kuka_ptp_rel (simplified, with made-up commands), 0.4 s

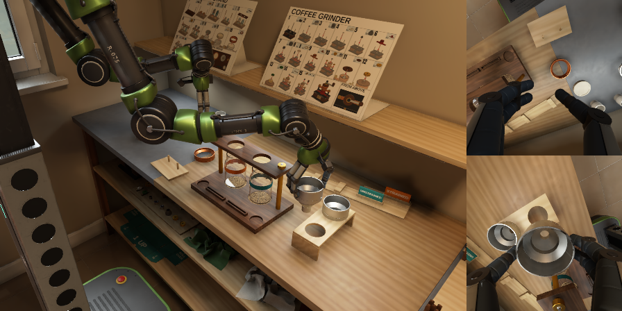R joints 45 14 84 16 -61 153, 477 -586 1015, -1 -2 -100, -93 36 0, 74, tips 0 -45 145, 12 46 147, -12 46 147. L joints -41 22 80 -41 -106 -91, 513 -64 1069, 0 -1 -100, 53 85 0, 34, tips 0 26 146, 12 -25 147, -12 -25 147. Torso joints 844. Base. Camera -247 -1043 1623, 58 62 -52, 73 -68 0

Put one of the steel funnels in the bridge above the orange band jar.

R: PTP_REL {A1 -6.77, A2 -3.77, A3 17.78, A4 0.63, A5 -15.09, A6 -0.63}
R: GRIP(59.3)
L: PTP_REL {A1 3.29, A2 -3.65, A3 5.40, A4 -0.17, A5 0.75, A6 -3.72}
L: GRIP(33.9)
